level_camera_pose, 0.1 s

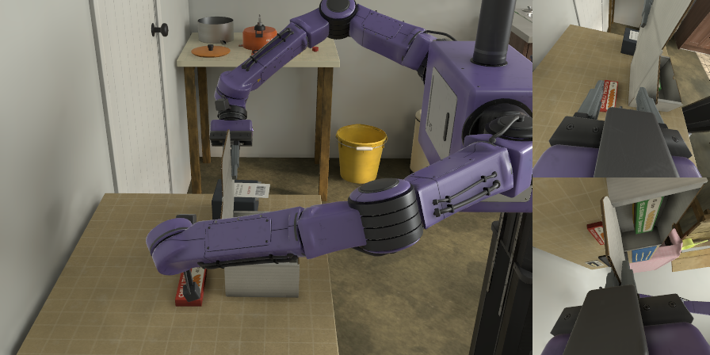R -84 616 1227, -1 71 -71, 100 0 -2, 6. L -142 632 987, 2 47 88, 100 0 -2, 60. Base. Camera 816, 0 46 89, 100 0 0
R479654557499571429600500498006 L464658497502547588600500498060 B500500500

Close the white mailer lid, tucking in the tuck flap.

R479654557498571429600500497000 L471658497502547588600500498060
